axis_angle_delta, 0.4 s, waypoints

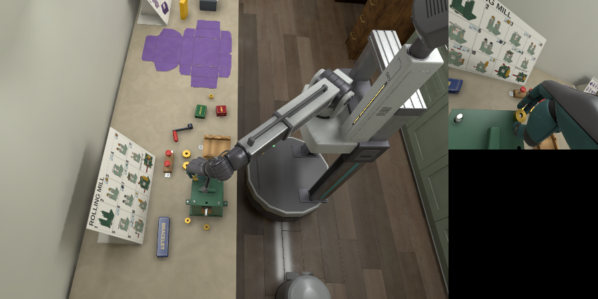R 652 374 178, -1 1 -100, 81 -59 -2, 24, tips 15 28 122, 24 67 123, 6 66 122, -8 29 69, -17 31 59. Base. Camera 623 870 1370, -7 -47 -88, -100 3 6

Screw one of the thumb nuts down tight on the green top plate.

position: 0.0 -0.1 0.0; rotation: 0.00 -0.01 1.00 52.7; gripper: 2.8; thumb: 0.0 -0.1 -0.1; index: 0.0 0.3 0.0; middle: 0.0 0.3 0.0; ring: 0.0 0.1 0.5; little: 0.0 0.1 0.7
base: 0.0 0.0 0.0
